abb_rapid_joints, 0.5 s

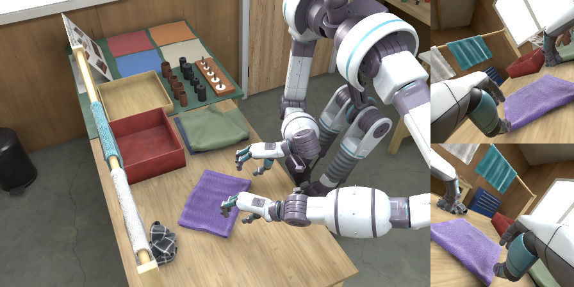R joints 25 -1 -65 115 -65 -108 68, 452 118 105, 38 -22 -90, 77 -46 44, 45, tips 21 25 153, 30 91 155, 6 91 154. L joints 20 74 -30 118 79 -10 -19, 573 294 102, 33 -30 -90, -69 57 -44, 46, tips 21 -25 153, 30 -91 154, 6 -91 155. Torso joints 495. Base. Camera 868 1005 1221, -22 -67 -71, -94 35 -4
T_ROB_R: MoveAbsJ [25.2,-1.0,-64.9,115.4,-64.9,-108.2,67.5], vmax, fine, tool0;
T_ROB_R: g_MoveTo 45.5;
T_ROB_R: Set_thumb [21.0,25.1,152.8];
T_ROB_R: Set_index [29.9,90.9,154.6];
T_ROB_R: Set_middle [5.5,91.2,154.3];
T_ROB_L: MoveAbsJ [20.0,73.7,-29.7,117.9,79.0,-9.9,-19.3], vmax, fine, tool0;
T_ROB_L: g_MoveTo 45.9;
T_ROB_L: Set_thumb [21.3,-25.0,153.3];
T_ROB_L: Set_index [30.0,-91.2,154.4];
T_ROB_L: Set_middle [5.6,-91.3,154.8];
Set_torso [495.1];
Set_base [0.0,0.0,0.0];

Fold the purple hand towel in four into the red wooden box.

T_ROB_R: MoveAbsJ [26.9,4.4,-56.1,127.4,-48.3,-101.4,54.3], vmax, fine, tool0;
T_ROB_R: g_MoveTo 45.7;
T_ROB_R: Set_thumb [21.2,24.9,152.8];
T_ROB_R: Set_index [29.9,91.0,154.6];
T_ROB_L: MoveAbsJ [11.3,60.6,-10.2,127.5,45.4,-35.6,14.8], vmax, fine, tool0;
T_ROB_L: g_MoveTo 46.5;
T_ROB_L: Set_thumb [21.4,-24.3,153.3];
T_ROB_L: Set_index [29.9,-91.3,154.4];
T_ROB_L: Set_middle [5.6,-91.4,154.7];
Set_base [0.0,-0.1,0.0];
